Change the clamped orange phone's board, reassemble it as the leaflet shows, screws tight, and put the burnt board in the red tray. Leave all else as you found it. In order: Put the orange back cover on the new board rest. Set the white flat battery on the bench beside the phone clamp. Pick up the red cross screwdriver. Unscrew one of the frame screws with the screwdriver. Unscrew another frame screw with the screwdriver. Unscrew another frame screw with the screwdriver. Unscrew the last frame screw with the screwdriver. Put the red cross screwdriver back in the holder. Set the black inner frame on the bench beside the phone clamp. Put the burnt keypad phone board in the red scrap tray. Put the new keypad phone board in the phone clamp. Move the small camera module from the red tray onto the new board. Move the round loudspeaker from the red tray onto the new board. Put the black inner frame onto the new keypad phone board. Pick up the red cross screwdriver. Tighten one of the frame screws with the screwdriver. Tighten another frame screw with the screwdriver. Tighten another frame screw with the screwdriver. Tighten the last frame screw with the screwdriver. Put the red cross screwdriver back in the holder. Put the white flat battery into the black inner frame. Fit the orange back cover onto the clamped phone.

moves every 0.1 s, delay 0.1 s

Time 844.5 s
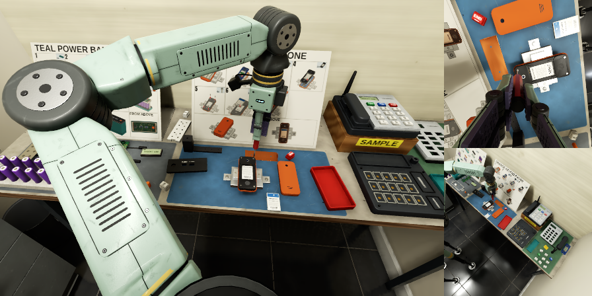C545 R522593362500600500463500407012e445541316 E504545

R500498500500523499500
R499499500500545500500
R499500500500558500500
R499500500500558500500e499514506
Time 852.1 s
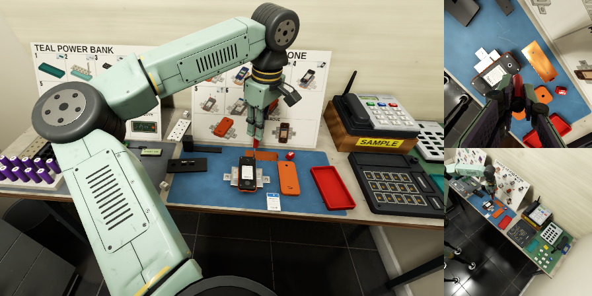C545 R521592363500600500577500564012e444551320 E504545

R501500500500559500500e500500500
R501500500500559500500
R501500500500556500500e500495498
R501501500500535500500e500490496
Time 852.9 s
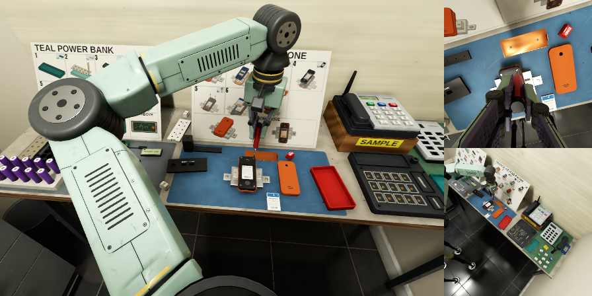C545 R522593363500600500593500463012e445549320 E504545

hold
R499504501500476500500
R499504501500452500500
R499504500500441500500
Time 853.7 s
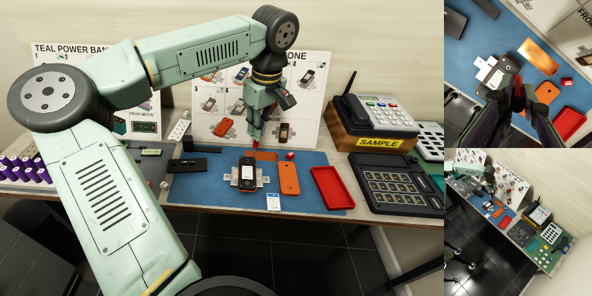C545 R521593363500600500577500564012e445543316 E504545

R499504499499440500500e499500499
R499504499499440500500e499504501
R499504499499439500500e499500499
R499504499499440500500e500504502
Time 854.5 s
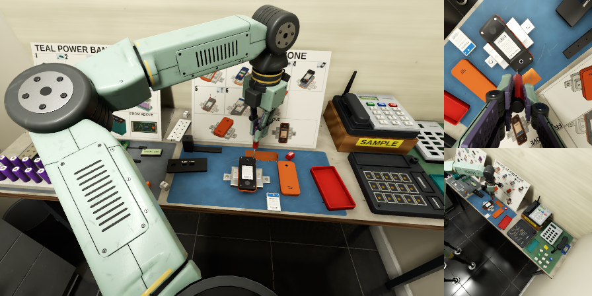C545 R521593363500600501425499567012e444543316 E504545

R501504499499441499500e500500500
R501504499499439499500e500504502
R501504499499440499500e499501500
R501504500499440499500e500505503
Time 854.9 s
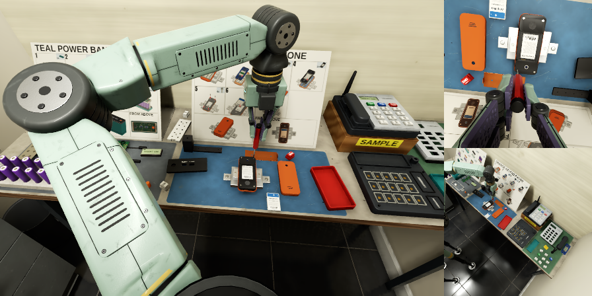C545 R521593363500600501401500487012e444542316 E504545

R502504500499440499500e500501501
R502504500499439499500e500505502
R501504500500445499500e500501500
R501502500500463499500
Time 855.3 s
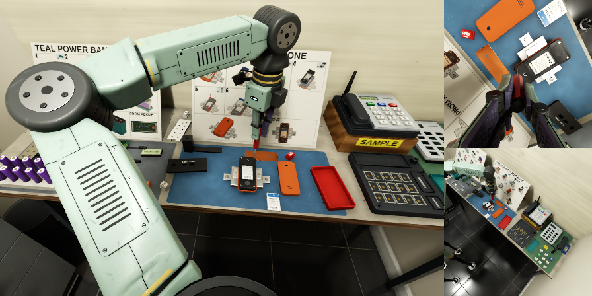C545 R521592363500600501443500418012e445542316 E504545

R501500500
R501499500499497500500
R500498500500503500500
R499498500500523500500
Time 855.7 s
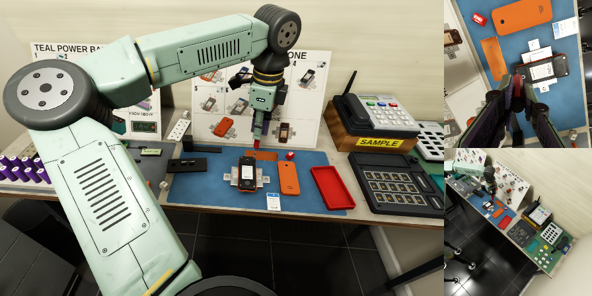C545 R522592362500600500461500408012e445541316 E504545

R499499500500545500500
R499500500500556500500
R500500500500559500500e499514506
R499500499500560500500
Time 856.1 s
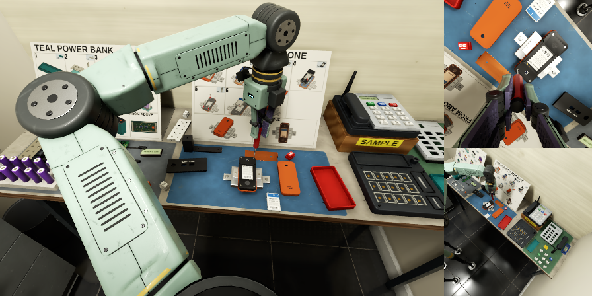C545 R521592362501600500409501458012e444548318 E504545

R499500500500558500500
R499501501500559500500e500505502
R499500501500560501500
R499499500500560501500e500497499
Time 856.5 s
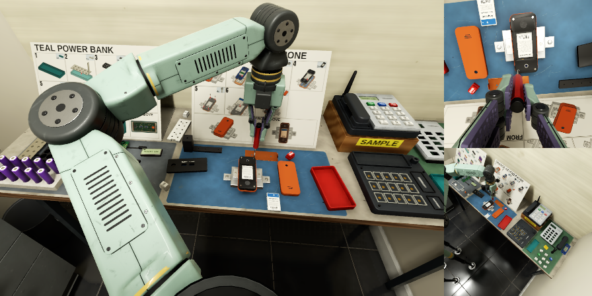C545 R521592362500600500408500540012e444551320 E504545

R500500500500559500500e500500500
R500500501500559500500e499499499
R500500501500560499500e500500500
R500500501500559500500e500502501
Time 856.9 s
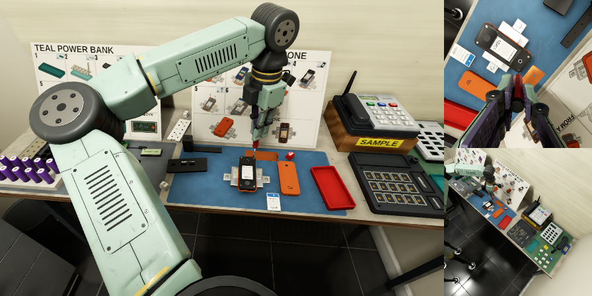C545 R521592363500600500472500596012e444551319 E504545

R500500501500558500500e501498500
R501500501500560500500
R500500501500559500500e501496499
R501501501500559500500
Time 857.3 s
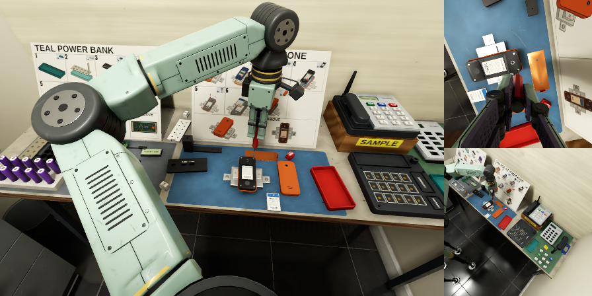C545 R521592363500600500543500590012e444551320 E504545

R501500500500560500500e501498500
R501500500500559500500e500499500
R500500500500560500500
R501500500500559500500e500500500
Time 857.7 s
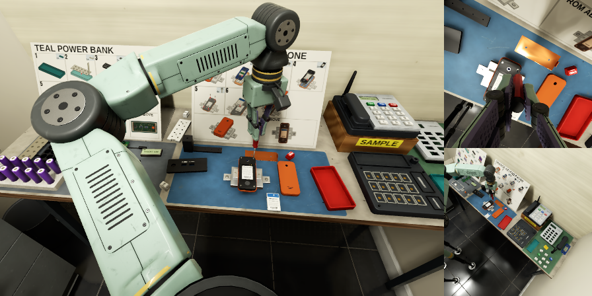C545 R521592363500600500596500527012e444551320 E504545

R501501500500556500500e501499500
R500500499500536500500
R501502500
R500504500
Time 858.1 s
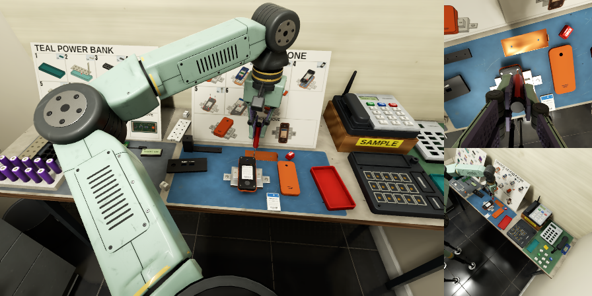C545 R521592363500600500593500463012e445552320 E504545

R500505500500500500500
hold
hold
R500501500
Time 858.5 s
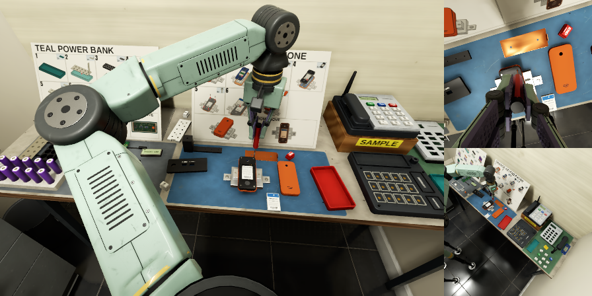C545 R522593363500600500593500463012e444553321 E504545

R499499500
R499499499
hold
R500502500
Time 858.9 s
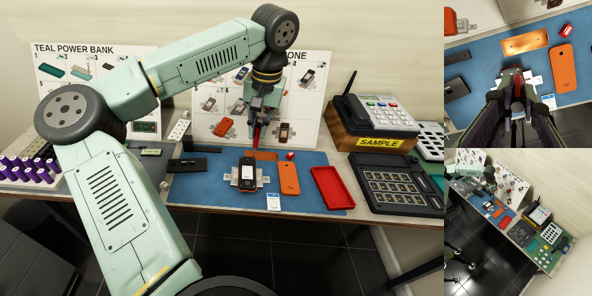C545 R521592363500600500593500463012e444552320 E504545

R500505500
hold
hold
hold
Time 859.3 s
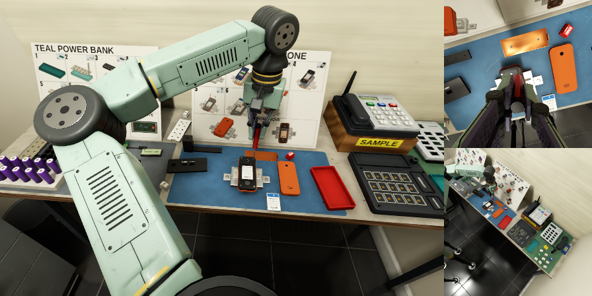C545 R521593363500600501593500463012e444553320 E504545

R500503500500477500500
R499503500500453500500
R499503500499440500500
R499503500499439500500e501479491
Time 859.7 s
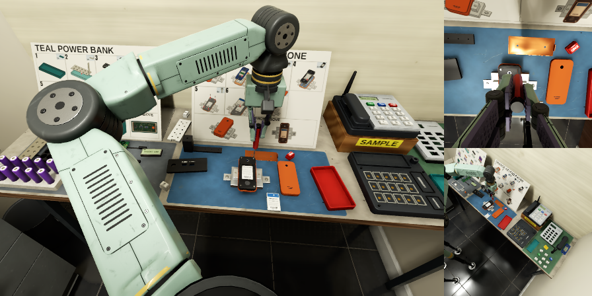C545 R521593363500600500599500515012e444548318 E504545

R499503500499440501500
R499503500499441501500e501491496
R499503500499440500500e500496498
R499503499500440500500e499503501
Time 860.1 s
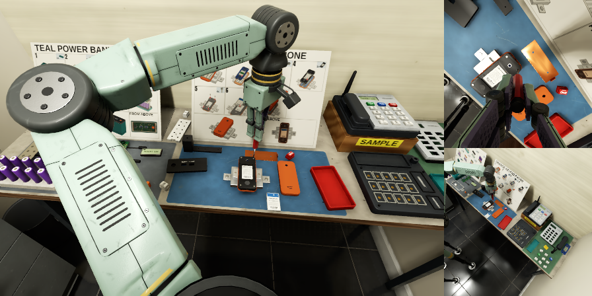C545 R521593363500600500562500578012e444543316 E504545

R499503499500439501500e499499499
R499503499499440500500e500503501
R499503499499439500500e500500500
R500503499499441500500e500504502
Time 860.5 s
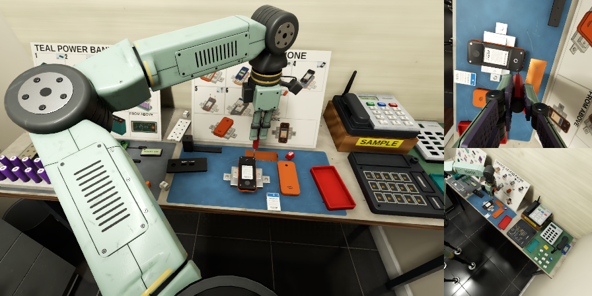C545 R521593363501600501471500596012e444543316 E504545

R500503499499440500500e500499500
R500503499499440500500e500503502
R500503499499441500500e500500500
R500503499499440500500e500504502
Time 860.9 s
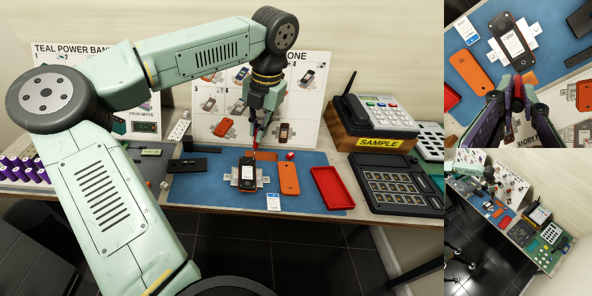C545 R521593363500600501409500542012e444543316 E504545

R500503500499439500500e501499500
R500503500499444500500e499505502
R500503499499464500500e499508503
hold
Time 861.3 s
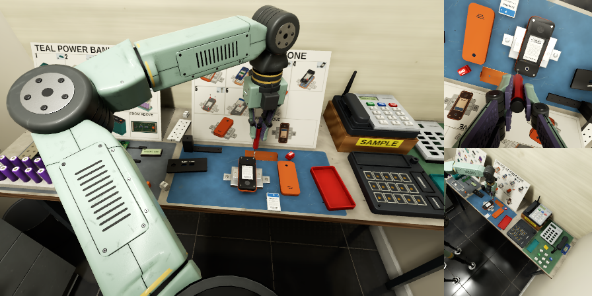C545 R521593363500600501404500474012e444543316 E504545

hold
hold
R500501500
R500498500
R500496500
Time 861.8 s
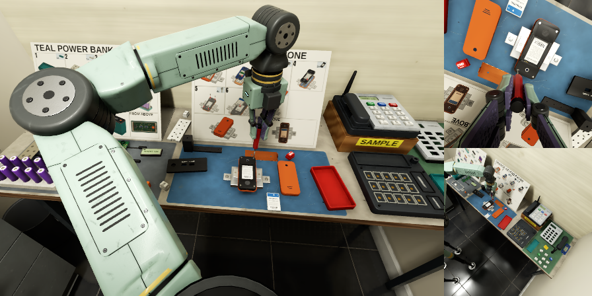C545 R521593363500600501405500468012e444544317 E504545

R500494499
R500495498500503500500
R500497498500509500500
R499498494500522500500
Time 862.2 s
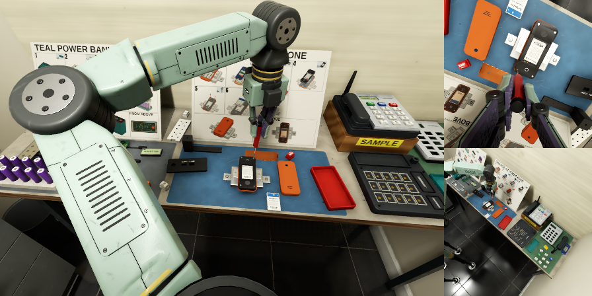C545 R521591362500600500405500470012e444544316 E504545

R499499491500535500500
R499499488500545500500
R499500487500550500500
R499500486500553500500e494507498
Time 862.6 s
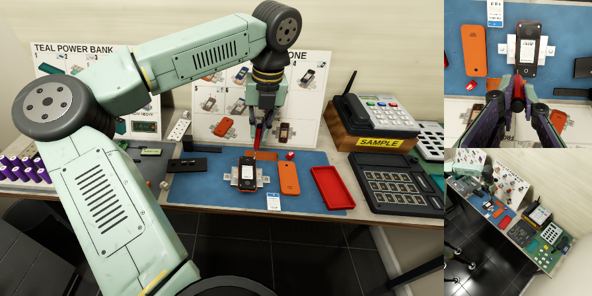C545 R521590358500600500403500524012e442549317 E504545

R498500486500551500500e495503497
R498500486499552500500e495499495
R499501486499552500500e495501496
R499501486500555500500e496498495
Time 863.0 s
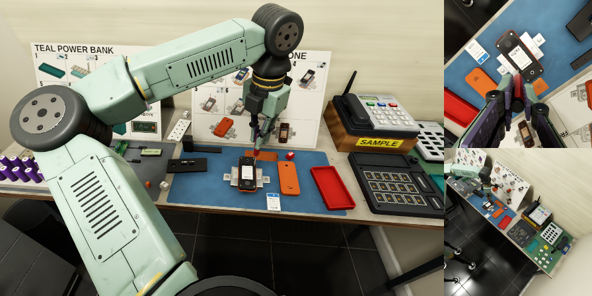C545 R520590353500600500437500578012e440550316 E504545

R499500486500555500500e495501496
R498500486500553500500e495498494
R499500485500554500500e495500495
R499500486500552500500e496498495
